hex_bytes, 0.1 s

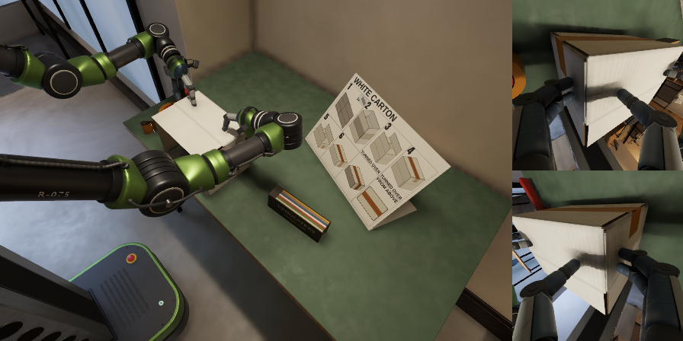R -73 675 614, -52 81 29, 57 57 -59, 53, tips 0 -34 145, 12 37 147, -12 34 146. L -229 677 776, 27 81 -53, 57 -58 -59, 61, tips 0 37 145, 12 -42 147, -12 -39 147. Base. Camera 855, 0 81 58, 100 0 0

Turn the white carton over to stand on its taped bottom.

80080080080080080093F8007E580080081A80080081980080080080080080080084D80081A8008007DA8008007E7800800800800
